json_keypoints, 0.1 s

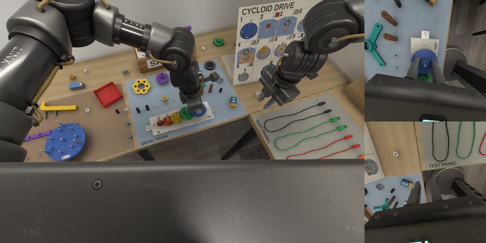R 419 -300 121, 0 0 -100, -92 -40 0, 24. L 436 -66 62, 4 -26 -97, -99 -15 0, 30. Base. Camera 110 -1 629, 42 0 -91, -1 -100 0
{"right": {"points": [419.2, -300.4, 240.7, 439.3, -291.6, 120.7, 399.4, -309.1, 120.7]}, "left": {"points": [431.0, -35.5, 178.0, 410.8, -70.0, 62.1, 460.5, -62.3, 62.1]}, "base": [0.0, 0.0, 0.000]}

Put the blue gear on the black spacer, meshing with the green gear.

{"right": {"points": [419.5, -300.3, 240.7, 439.5, -291.6, 120.7, 399.7, -309.1, 120.7]}, "left": {"points": [431.4, -35.6, 185.8, 411.0, -70.1, 70.0, 460.7, -62.5, 69.9]}}
